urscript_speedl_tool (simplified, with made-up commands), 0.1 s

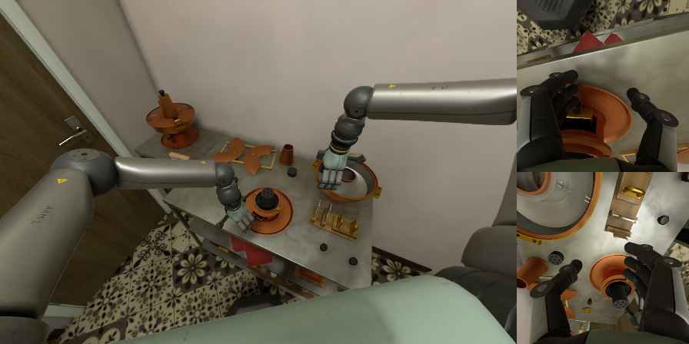R 256 516 424, -1 100 0, -11 0 -99, 64, tips 0 -41 145, 23 40 147, 0 40 146, -23 39 146. L -80 690 335, 7 99 7, -75 1 66, 74, tips 0 47 145, 23 -44 146, 0 -45 147, -23 -46 147. Base. Head -10 48. Camera 730, 0 75 66, 100 0 0

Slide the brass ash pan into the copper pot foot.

right: speedl(in_tool([0.000, 0.000, 0.000, 0.00, 0.00, 0.00]), a=5)
right: rq_move(125)
right: set_thumb([0.000, 0.000, 0.000])
right: set_index([0.000, 0.000, 0.000])
right: set_middle([0.000, 0.000, 0.000])
right: set_ring([0.000, 0.000, 0.000])
left: speedl(in_tool([-0.040, 0.000, 0.004, 0.00, 0.00, 0.00]), a=5)
left: rq_move(104)
left: set_thumb([0.000, 0.000, 0.000])
left: set_index([0.000, 0.000, 0.000])
left: set_middle([0.000, 0.000, 0.000])
left: set_ring([0.000, 0.000, 0.000])
set_base([0.000, 0.000, 0.00])
set_head([0.00, 0.00])
